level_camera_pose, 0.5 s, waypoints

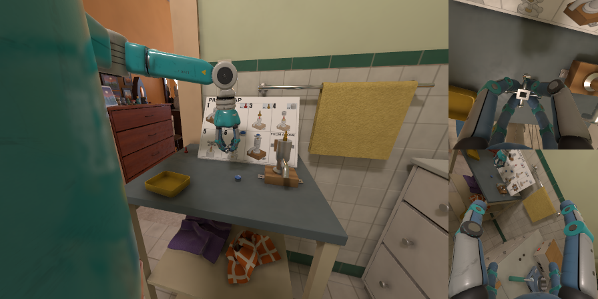R 452 -207 -201, -13 40 90, 97 -11 19, 126, tips 0 -73 123, 72 0 123, 0 72 123, -72 0 123. L 14 159 476, 6 99 8, 74 -10 67, 19, tips 0 16 122, 16 0 123, 0 -16 123, -16 0 123. Head 55 19. Camera 267, 0 33 94, 100 0 0
R613448200487540590597489519126t500500500i500500500m500500500r500500500 L503540369506599508574490567019t500500500i500500500m500500500r500500500 E500500

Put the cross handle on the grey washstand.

R613448200487540591598489519126 L498563370500600499574501567004t500490495i483500491m500517491r517500491
